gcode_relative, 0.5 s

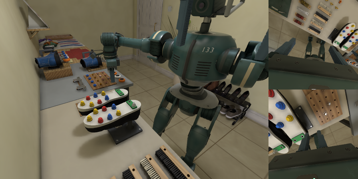R 329 -324 202, 0 1 -100, -54 -84 -1, 26. L 470 152 481, 0 0 -100, 0 -100 0, 110. Base. Camera 728 203 527, -63 -58 -52, -68 74 1

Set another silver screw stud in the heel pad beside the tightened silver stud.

T1 G91 G1 X-15.6 Y-64.7 Z-89.1 A-0.1 B-0.5 C8.2 S26.0
